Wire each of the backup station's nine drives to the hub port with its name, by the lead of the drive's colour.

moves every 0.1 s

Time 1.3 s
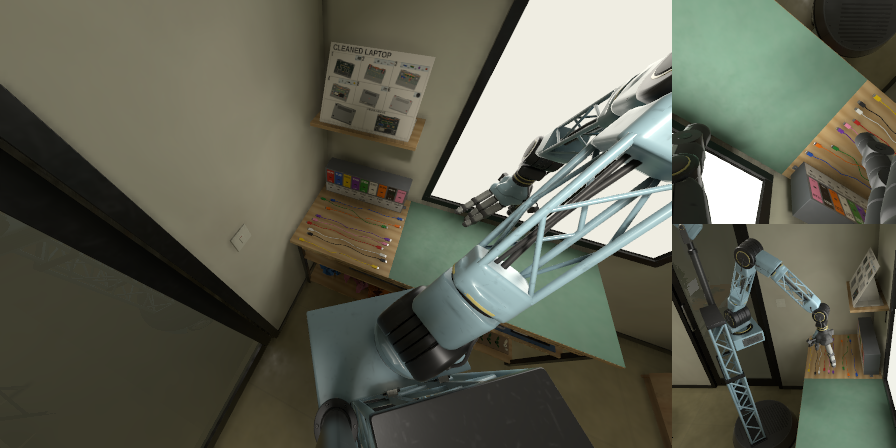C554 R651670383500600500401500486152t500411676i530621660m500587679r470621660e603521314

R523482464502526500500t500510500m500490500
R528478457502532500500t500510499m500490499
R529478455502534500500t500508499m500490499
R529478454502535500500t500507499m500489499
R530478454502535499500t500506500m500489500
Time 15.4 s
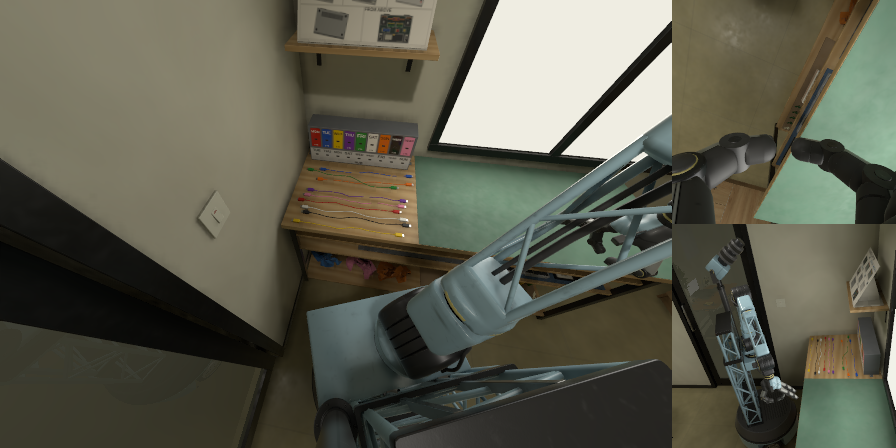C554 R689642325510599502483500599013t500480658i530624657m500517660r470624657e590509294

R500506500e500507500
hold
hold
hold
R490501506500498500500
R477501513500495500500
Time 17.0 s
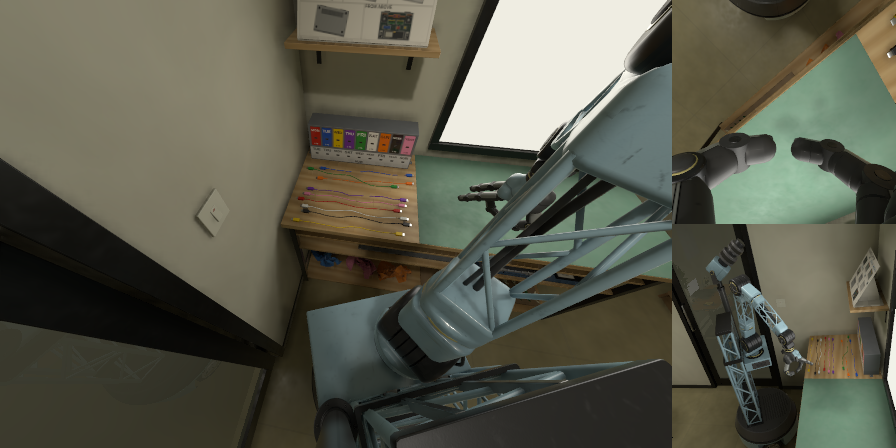C554 R629642359509599506439501579013t500480658i530624657m500517660r470624657e561502289

R443500533500487501500
R446500531500487501500
R448501530500487501500
R448500529501488501500
R448500530501488501500
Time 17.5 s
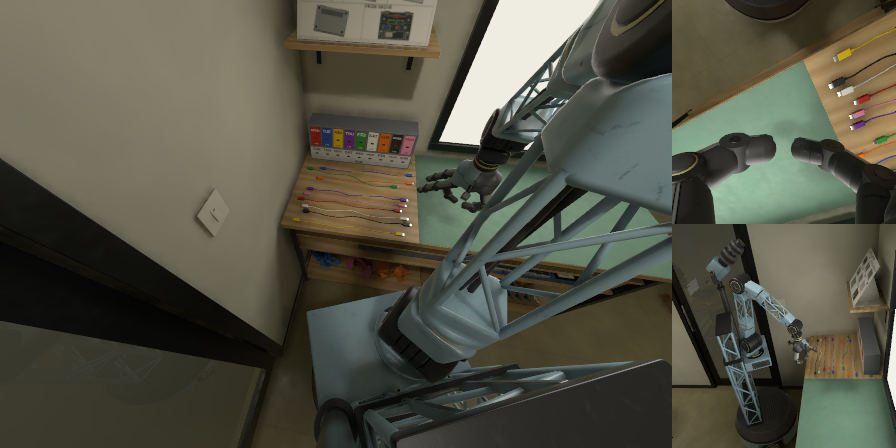C554 R602642375508599508423501564013t500480658i530624657m500517660r470624657e555502289

R448500530501488501500
R448500530500488501500e504501507
R448500530500488501500
R443500533500487501500
R435500537500485501500e514503517
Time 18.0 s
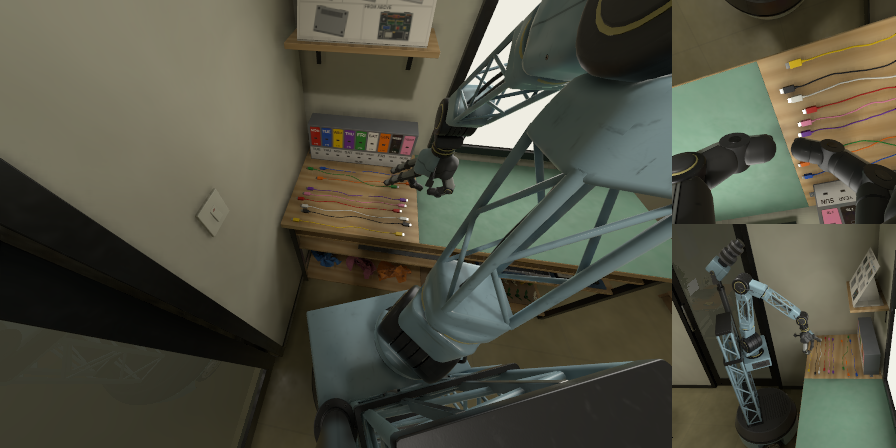C554 R576642390506599509411501546013t500480658i530625657m500517660r470625657e555502293

R439501534500486501500e517504519
R446500531501487501500e522506522
R442501533501486501500e527509529
R443501532500487501500e533512534
R447501529500488501500e536516538
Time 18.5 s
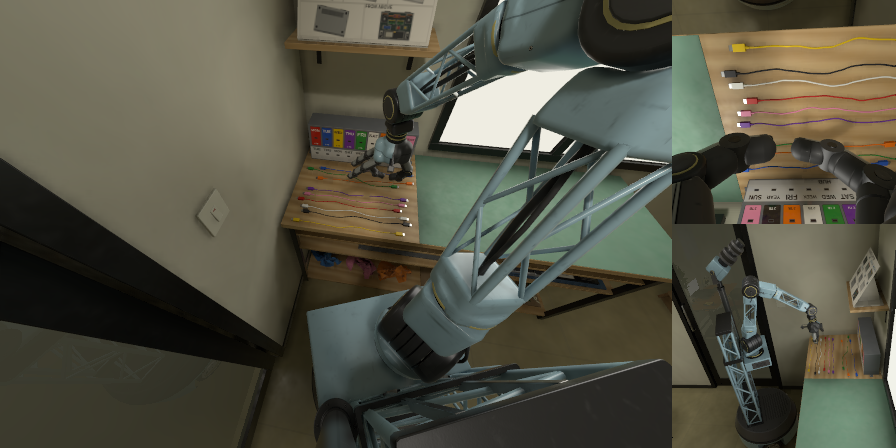C554 R547642406504599509403501524013t500480658i530625657m500517660r470625657e567506306

R459500524500490501500e534517533
R471500517501493501500e527515525
R485500509501496501500e517509514
hold
R499500500
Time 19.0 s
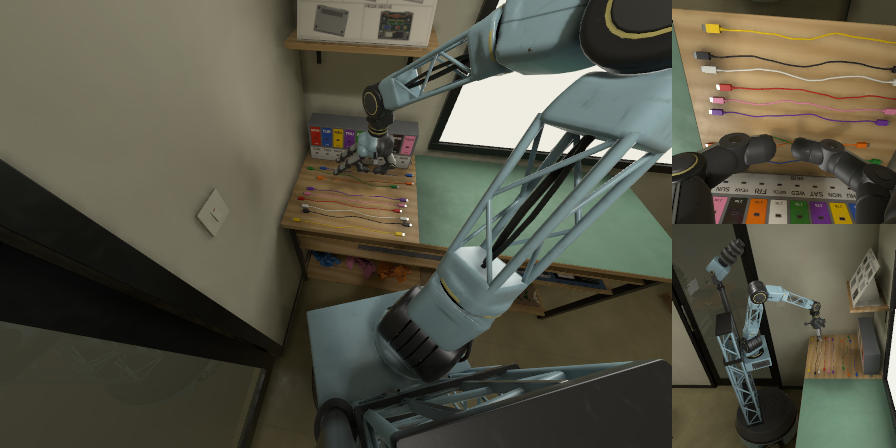C554 R537642412502599510401501516013t500480658i530625657m500517660r470625657e578512317

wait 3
R501500500
hold
R501500500
R501500500
hold
hold
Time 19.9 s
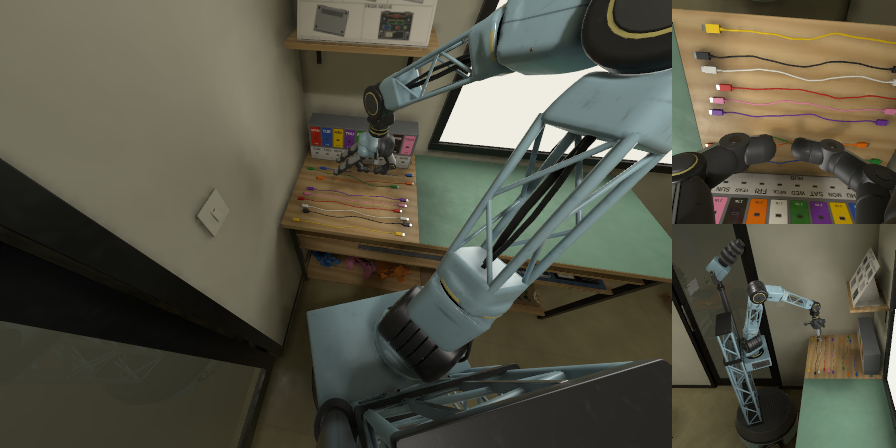C554 R537642412502599511401500516013t500480658i530625657m500517660r470625657e578512317

hold
Re508503503
Re515506504
Re519508505
Re519508505
Re519509506
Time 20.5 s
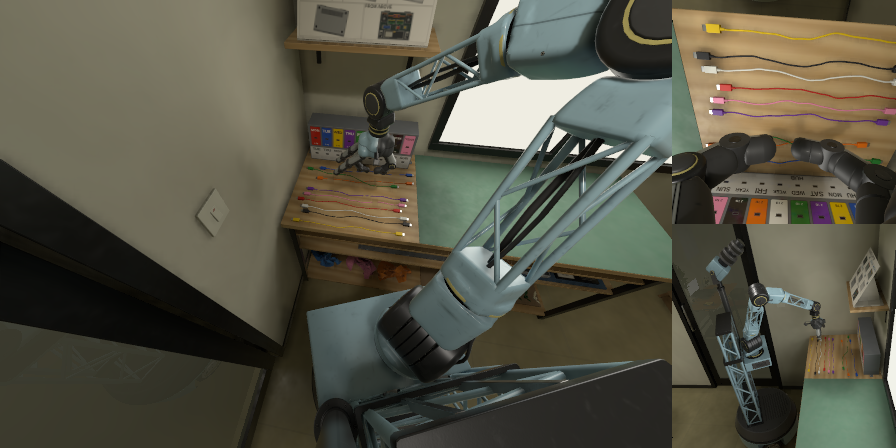C554 R537642412502599511401500516013t500480658i530625657m500517660r470625657e585514319

R500501500e519509506
Re519510507
Re519511507
Re520512507
Re520512507
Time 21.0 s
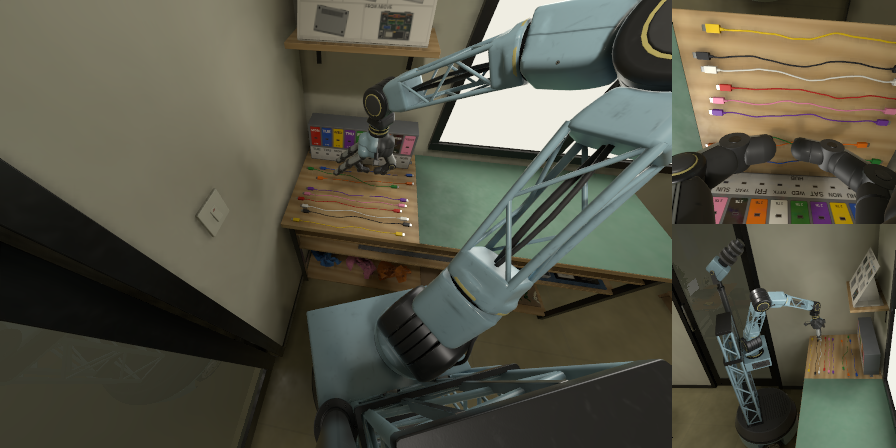C554 R537642413502599511401500516013t500480658i530625657m500517660r470625657e595520322

Re520513508
Re520514508
Re520515508
Re520516509
Re520516509
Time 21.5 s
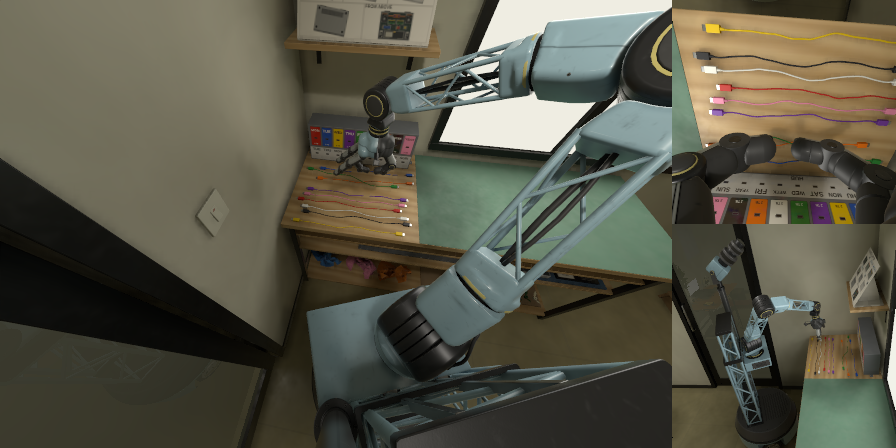C554 R537642412502599511401500516013t500480658i530625657m500517660r470625657e605527326

Re520517509
Re519518510
R500501499499500500500e519519510
Re518519510
Re518521511
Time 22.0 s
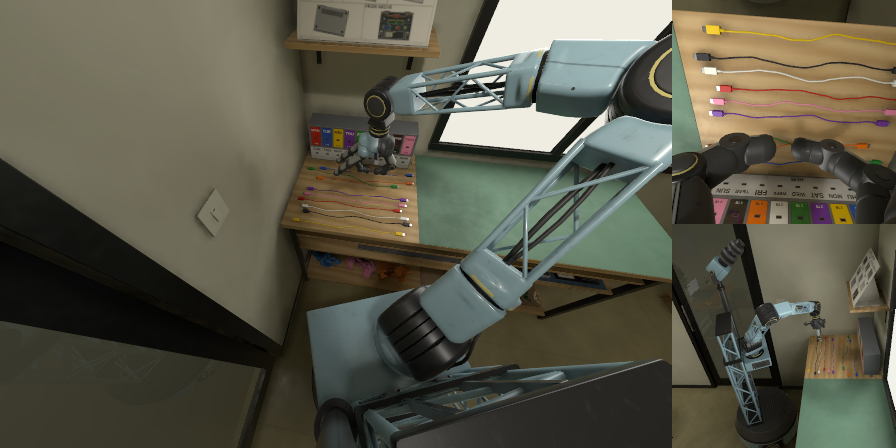C554 R537642412502599510401500516013t500480658i530625657m500517660r470625657e615536330

Re518521511
Re518522511
R498502502500499500500e515522513
R492506509500494500500e507521519
R484513519500488500500e498521528
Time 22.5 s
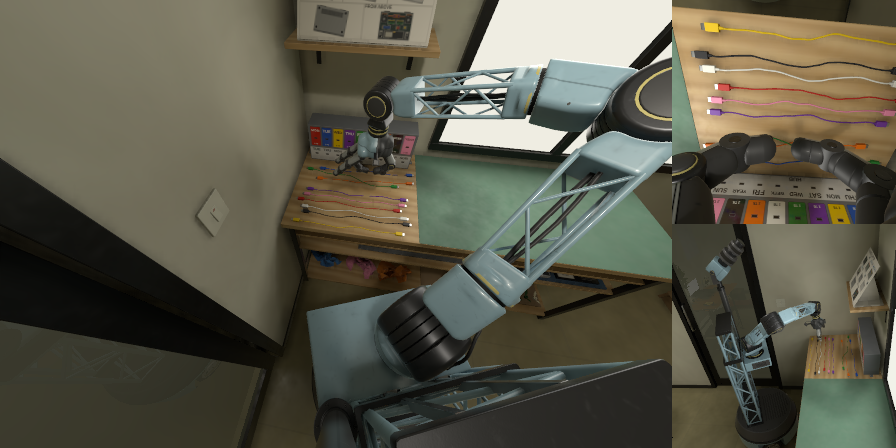C554 R536643414501599511401500513013t500480658i530625657m500517660r470625657e622547337

R473521532500480500500e491528543
R468525538501476501500e487534549
R477518527501483501500e490524533
R492507511
R500498500501499500500
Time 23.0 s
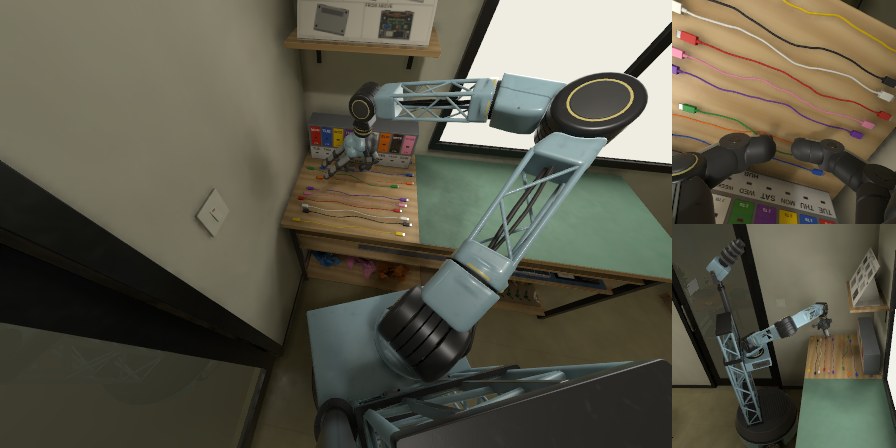C554 R525651427498599510401499485013t500480658i530625657m500517660r470625657e618558354

hold
hold
R500500500
hold
hold
hold
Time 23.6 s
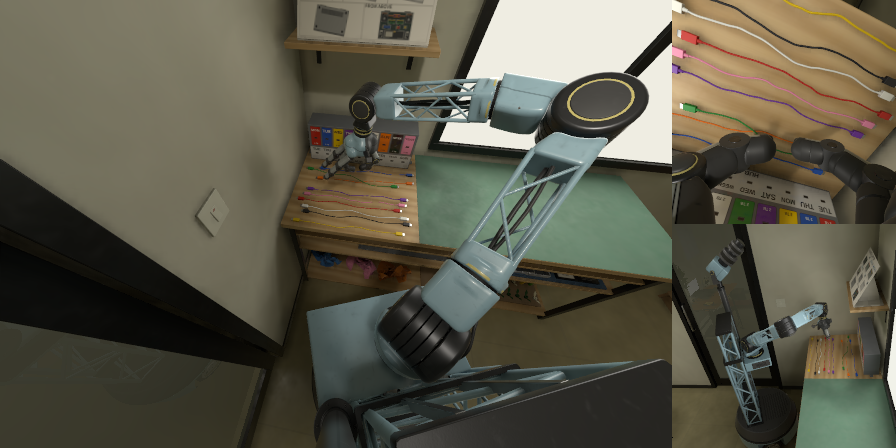C554 R525651427498599511401499485013t500480658i530625657m500517660r470625657e618558354

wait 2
R500499500
R500494500e501494500
R500486500e501486500
R500478500e500479500
R500475500e500477499
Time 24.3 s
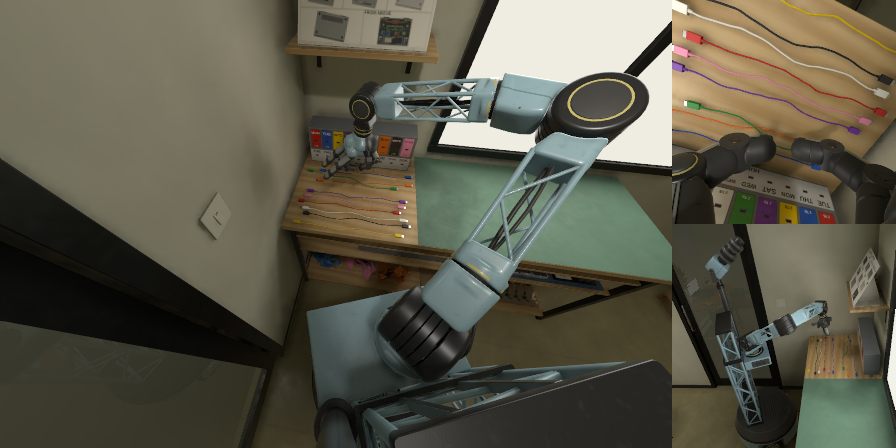C554 R525651427498599511401499485013t500480658i530625657m500517660r470625657e618558354

R500476500e500477499
R500482500e500480501
R500491500e501489501
hold
hold
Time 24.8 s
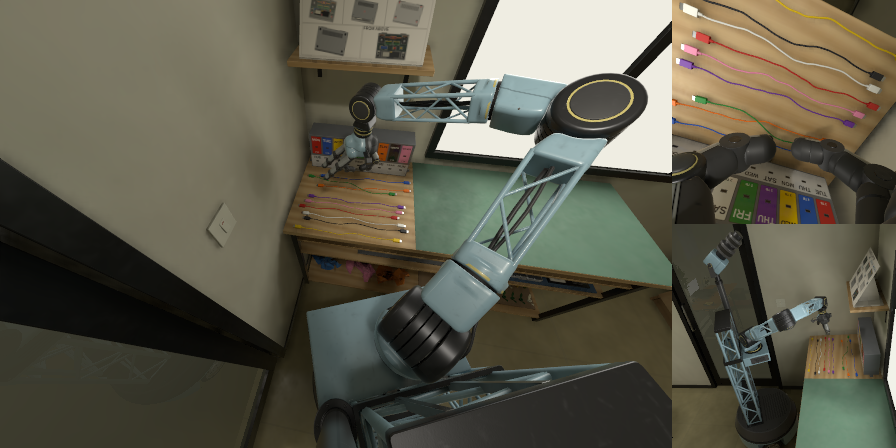C554 R525651427498599511401499485013t500480658i530625657m500517660r470625657e618558354

hold
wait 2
R499500500
R499502500500499500500
R497504500499498500500e497499502
R496506499498498500500e495499504
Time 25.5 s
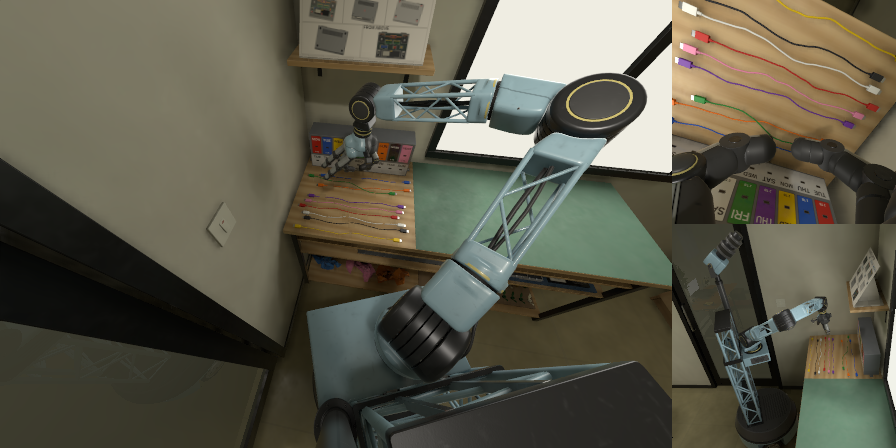C554 R525652427497599510401499484013t500480658i530625657m500517660r470625657e618558354

R494508500497497500500e493499506
R493511500496496500500e491500508
R492513500496495501500e489499508
R491515500496494501500e488499509
R490516500495494501500e486499511
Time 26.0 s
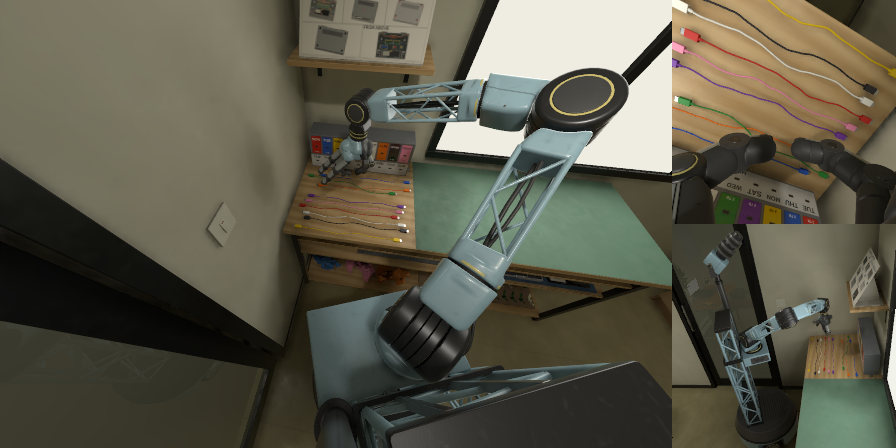C554 R521658426496600503403497476013t500480658i530625657m500517660r470625657e613558358

R490517501494493501500e484499512
R489518501494493501500e482499512
R488519501495493501500e481499513
R487520502495492502500e479499513
R487521502495492502500e477498513
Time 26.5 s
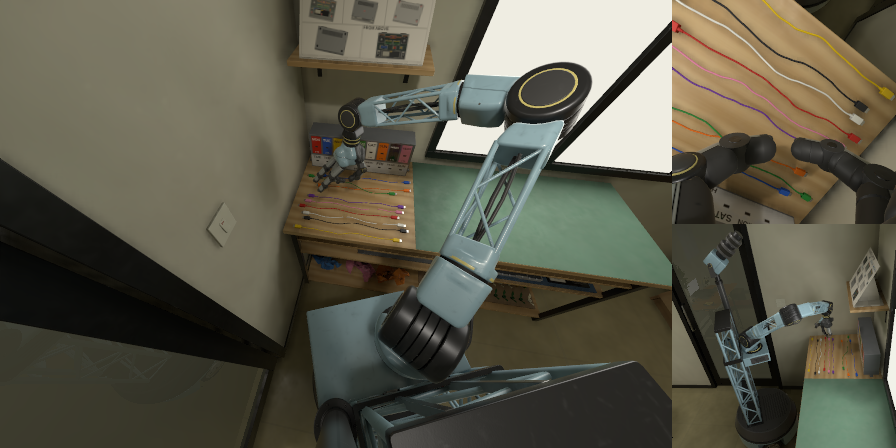C554 R515668427494600493407492465013t500480658i530625657m500517660r470625657e603558365

R488521503495492502500e476499513
R487521504495492502500e475498513
R487521506496491503500e473498513
R488520507497491503500e472498512
R489519508498492503500e472498510
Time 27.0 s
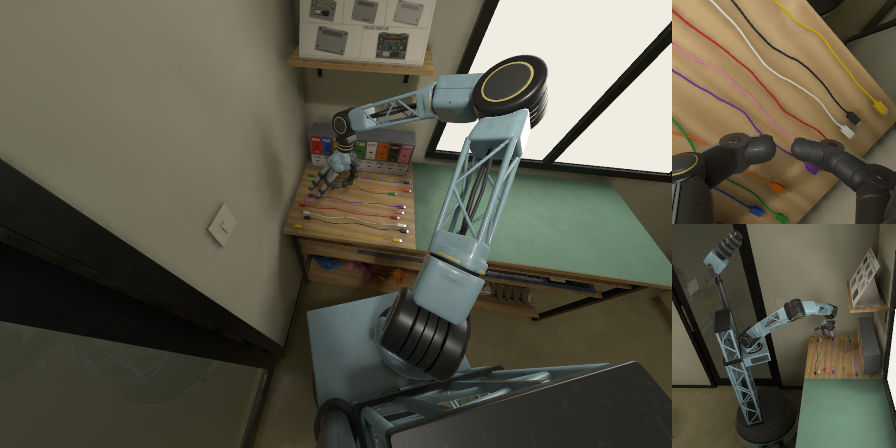C554 R509679429492598483414485452013t500480658i530625657m500517660r470625657e590558372

R489518509498492503500e470498510
R489517511499492503500e469497510
R489515513500492503500e469497509
R490514514501492503500e469497507
R491513516502492502500e469497506
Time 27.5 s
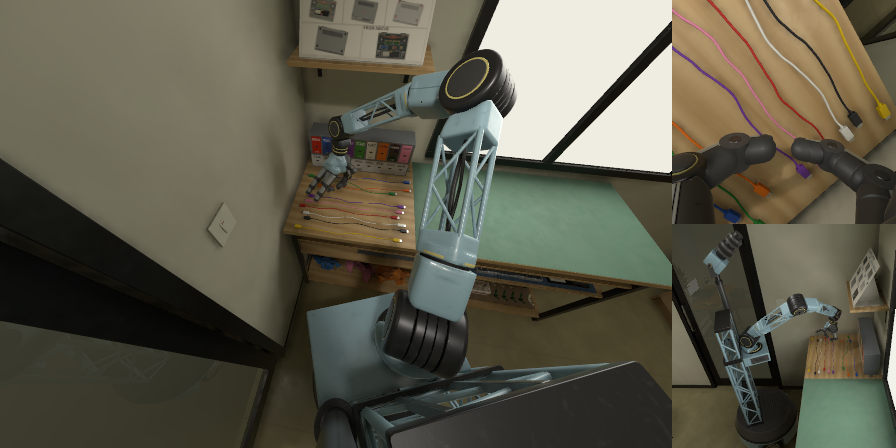C554 R503687435489597480422479440013t500480658i530625657m500517660r470625657e575557377

R491511518503492502500e469497505
R492509519503492502500e469496504
R493507520504493502500e470496502
R493505521505493502500e471495501
R493503521506493502500e472496500
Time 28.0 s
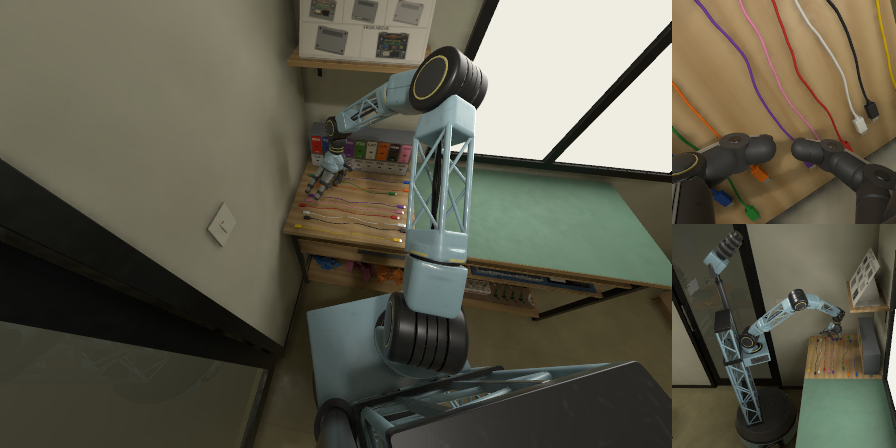C554 R499692445488598483432480430013t500480658i530625657m500517660r470625657e560556379

R493501521506493502500e473496500
R493499521506493501500e475497499
R494497521506493501500e476496499
R494497521506493501500e477496498
R495495520506494501500e478496497
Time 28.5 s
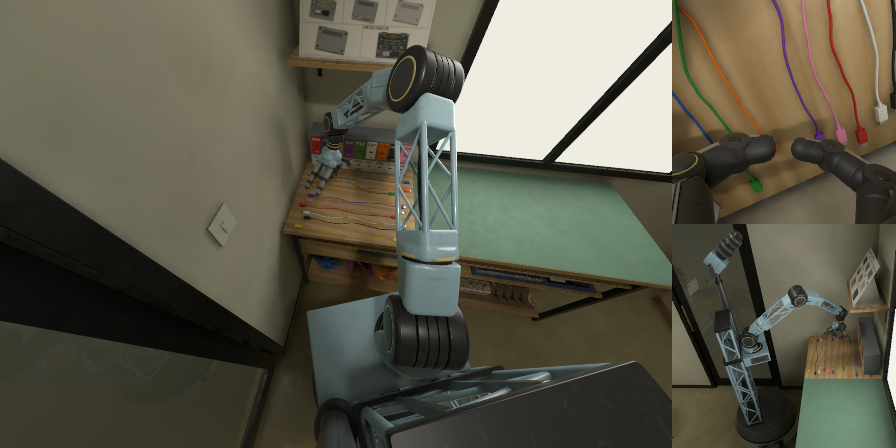C554 R496692456487599491442485420013t500480658i530625657m500517660r470625657e547554379

R495495519506495500500e480497497
R495493518506495500500e483497497
R495494516506495500500e485497497
R496494514505496500500e486497497
R496494512505497500500e488497497
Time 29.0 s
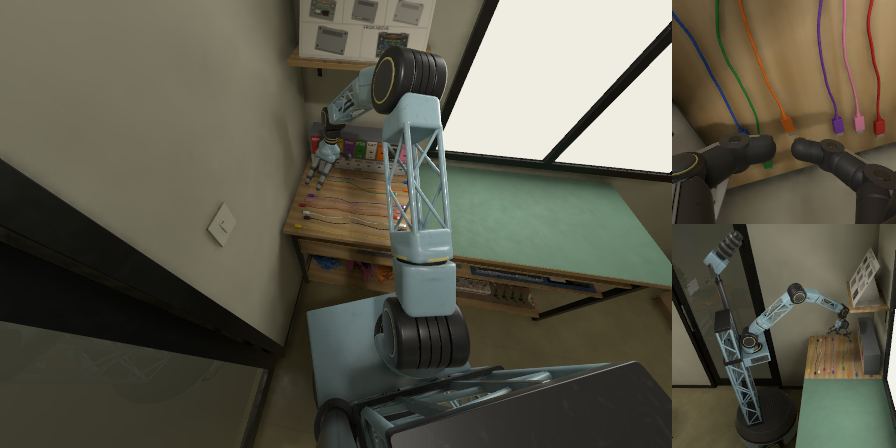C554 R494689465487599499449493414013t500480658i530625657m500517660r470625657e539553378

R497495510504497500500e490498498
R498496508503497500500e493499498
R499497506e495499499
R499498503
R500499501501500500500
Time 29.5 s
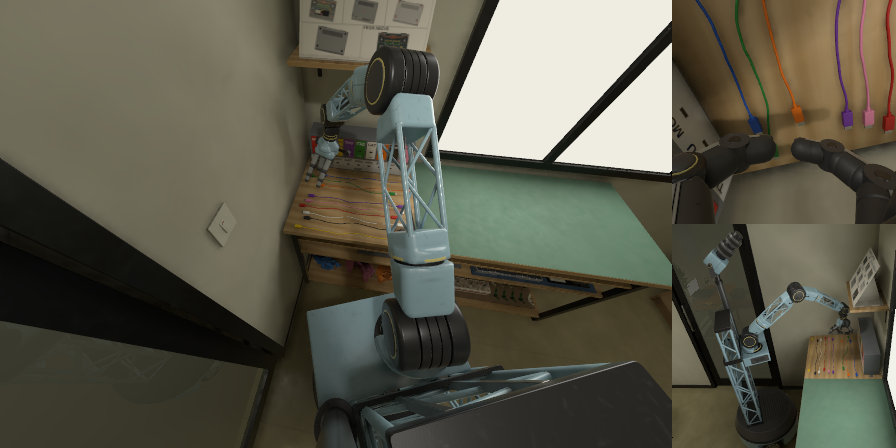C554 R493687469487599503453496412013t500480658i530625657m500517660r470625657e535553377

hold
R500500500
hold
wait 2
R496507503500498500500
R492515508500495500500
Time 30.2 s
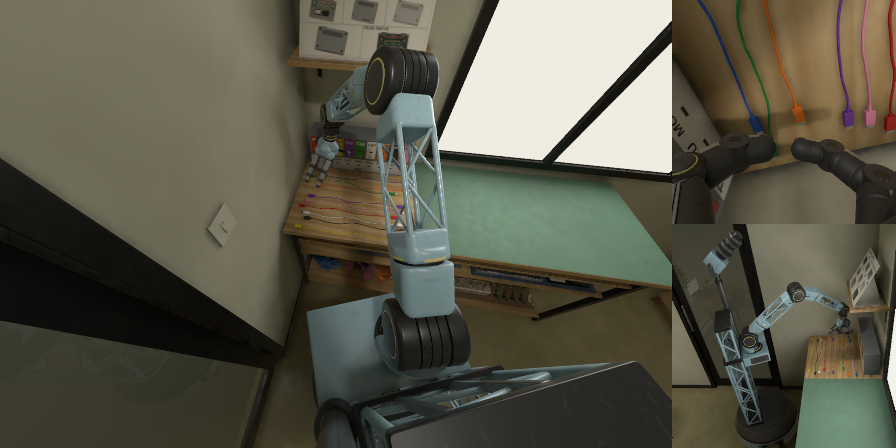C554 R492688469487599504453497412013t500480658i530625657m500517660r470625657e535553378

R486528514499491500500
R482535518500488500500
R481538518500488500500
R482534517501489500500
R487524513501492500500
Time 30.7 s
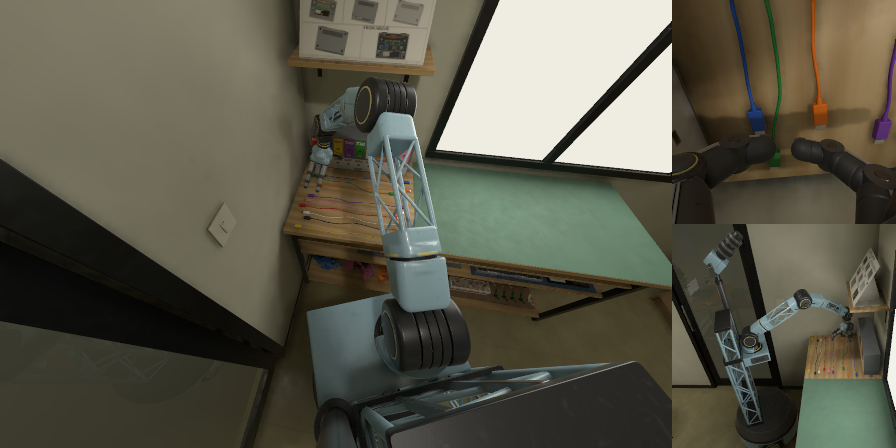C554 R484704477487599500470496405013t500480658i530625657m500517660r470625657e532572388

R491516508500495500500
R496507504
R499502501501499500500
hold
hold
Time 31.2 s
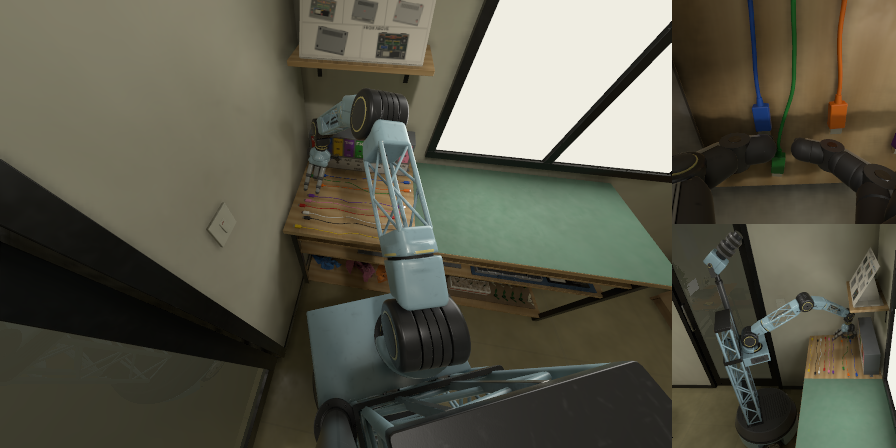C554 R482708479487599500475497403013t500480658i530625657m500517660r470625657e530577390

hold
R500500500
R499500500500501501500
R497502501500503501500
R496504501500505500500
R495504501500505500500
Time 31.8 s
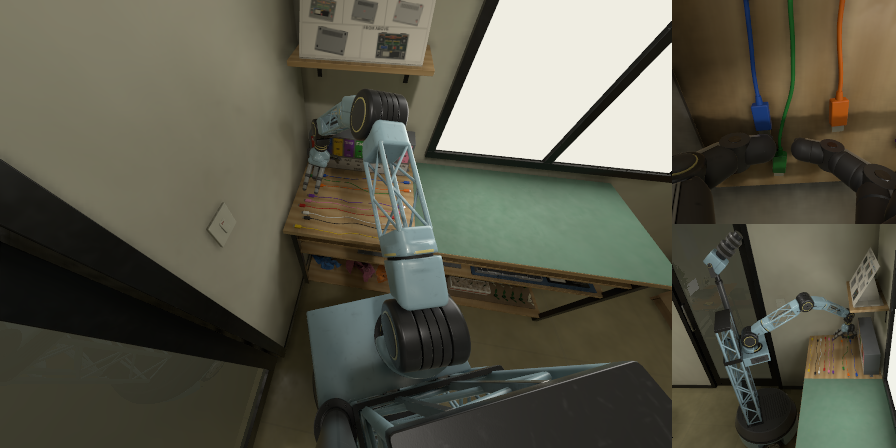C554 R481709480486599501472497404013t500480658i530625657m500517660r470625657e529577391

R495503500500505500500
R496503501500505500500
R495504501500505500500
R495504501500505500500
R496503501500504500500
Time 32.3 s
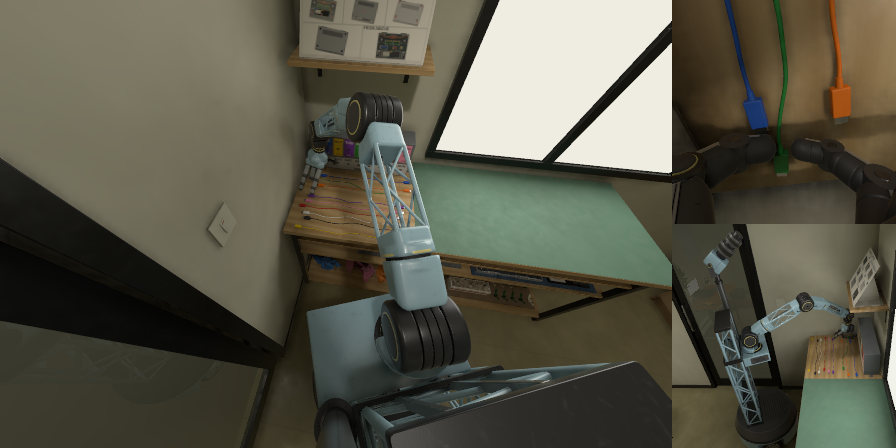C554 R479711480487599501463496407013t500480658i530625656m500517660r470625657e527579391

R496503501
R497503501
R497503500
R501500500i500498502
Ri500497503
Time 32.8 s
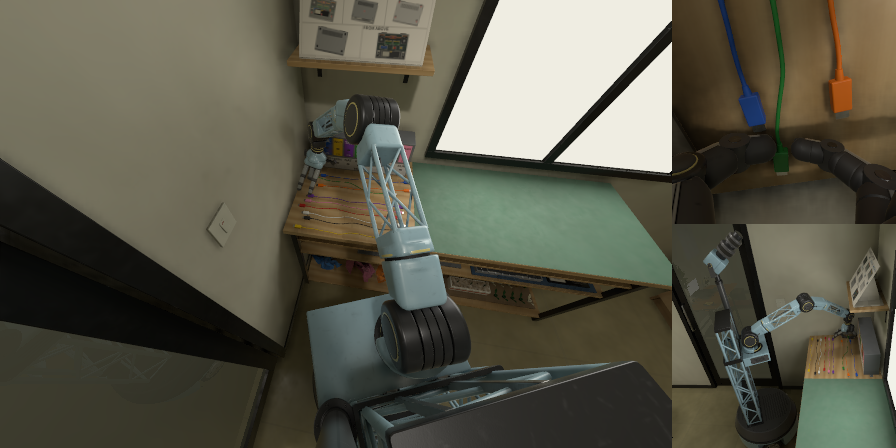C554 R477712481486599501462496408013t500480658i530627655m500517660r470625657e526580391

hold
Ri500496503
hold
Ri500496503
Ri500496504
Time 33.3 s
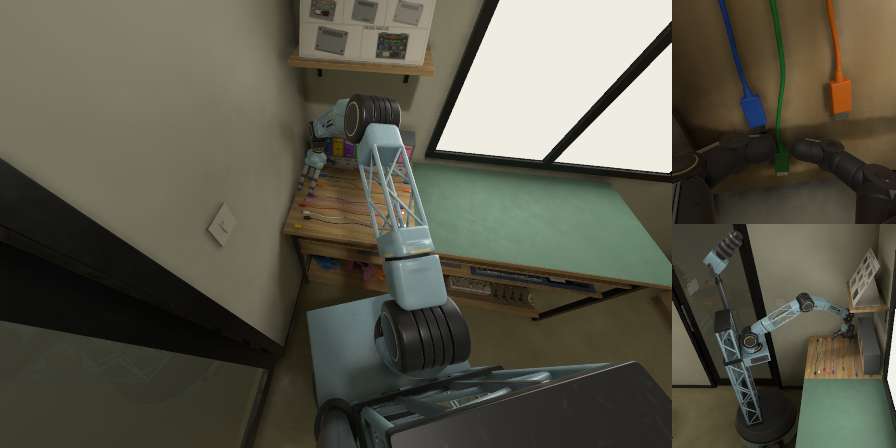C554 R478712481487599501462496408013t500480658i530625656m500517660r470625657e526580391

Ri500497503
R500502500500500499500i500495505
R499503501498500496500i500496504
R498504502497500495500
R498504501497500494500
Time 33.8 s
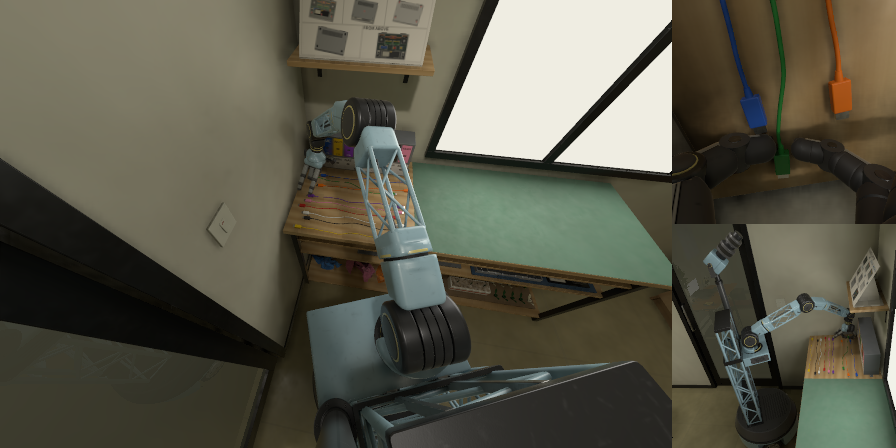C554 R478712481490600498461494408013t500481658i530625656m500517660r470625657e523583392

R499502501498500496500i500495504
R499502500i500495504
Ri500496503
Ri500498501
Ri500499501
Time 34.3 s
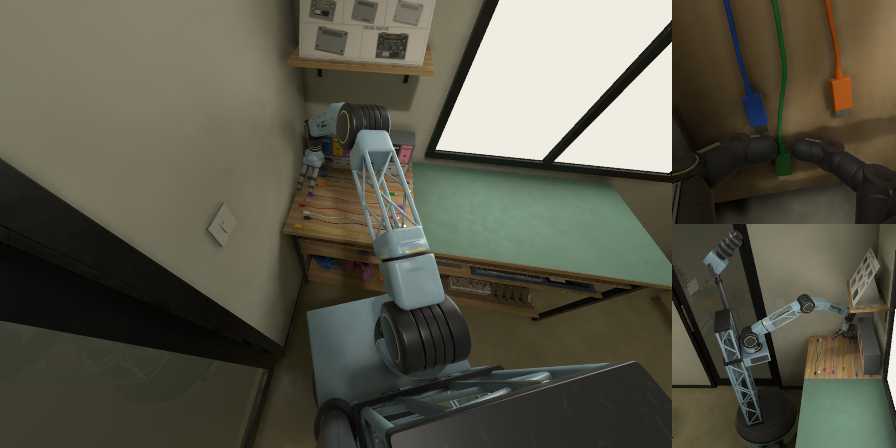C554 R477712481494600495461493408013t500481657i530623658m500517660r470625657e521585392

Rt500503500i500501499m500496500
Rt500504500i500501499m500495500
hold
Rt500503501m500495500
Rt500503501m500495500
